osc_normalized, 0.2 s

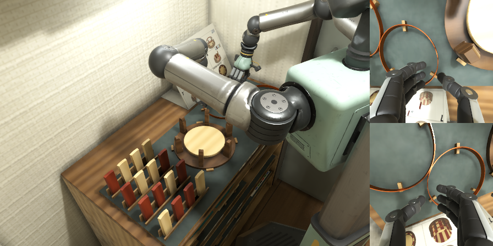R 639 -89 105, -6 22 -97, -25 94 22, 23, tips 0 -21 145, 23 19 146, 0 19 146, -23 19 146. L 594 111 104, 3 -22 -97, -17 96 -22, 23, tips 0 22 145, 23 -20 147, 0 -20 147, -23 -20 147. Base. Camera -314 628 951, 67 -29 -68, -44 -90 -5

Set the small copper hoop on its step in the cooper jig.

[0.002, 0.004, -0.026, 0.000, 0.000, 0.000, 0.63, 0.000, 0.000, 0.000, 0.000, 0.000, 0.000, 0.000, 0.000, 0.000, 0.000, 0.000, 0.000, 0.003, -0.004, -0.011, 0.000, 0.000, 0.000, 0.63, 0.000, 0.000, 0.000, 0.000, 0.000, 0.000, 0.000, 0.000, 0.000, 0.000, 0.000, 0.000, 0.000, 0.000, 0.000]
